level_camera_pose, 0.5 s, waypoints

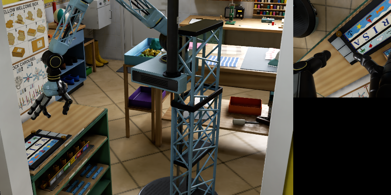R -463 810 1694, -3 100 -1, -88 -3 -47, 58, tips 0 -42 176, 30 121 160, 0 40 178, -30 123 158. Base. Camera 978, 0 40 92, 100 1 0
R384702673497600499412497453058t500500500i500500500m500500500r500500500 B500500500

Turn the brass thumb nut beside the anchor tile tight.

R382703676499600500412500453060t500499500i500504497r500501500
